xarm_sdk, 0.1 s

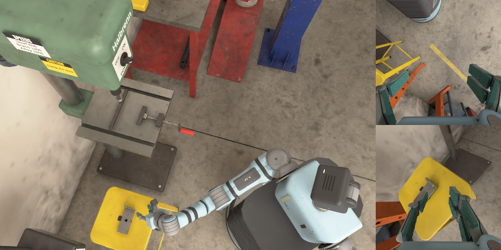R 619 -312 750, 35 -51 -79, -91 2 -42, 48. L 551 212 904, 0 0 -100, 0 100 0, 120. Camera 508 -101 2156, -17 -33 -93, -88 47 0
right.set_servo_cartesian([619.2, -312.0, 749.6, -152.2, -27.0, -104.5])
right.set_gripper_position(343)
left.set_servo_cartesian([551.3, 212.4, 903.8, -180.0, 0.0, -180.0])
left.set_gripper_position(850)

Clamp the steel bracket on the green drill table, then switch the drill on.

right.set_servo_cartesian([629.4, -325.3, 753.4, -153.3, -36.8, -91.9])
left.set_servo_cartesian([551.4, 212.4, 903.6, -180.0, 0.0, -180.0])
